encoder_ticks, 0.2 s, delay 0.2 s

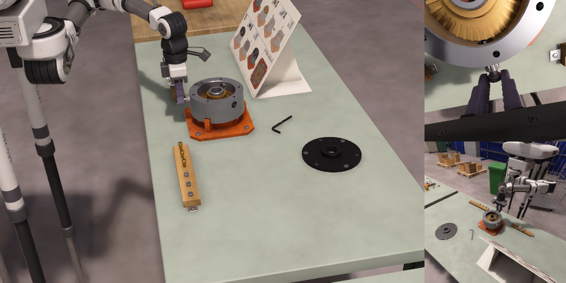R joints -85 101 86 133 80 86 -58, 570 104 97, 0 0 -100, 17 -99 0, 18. Torso joints 674. Base. Camera 752 -1475 976, -5 83 -55, 100 2 -6
1080,3191,3028,3566,2955,3022,1386,18,674,0,0,2048

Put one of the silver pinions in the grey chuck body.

1102,3192,3034,3532,2958,3023,1399,0,674,0,0,2048
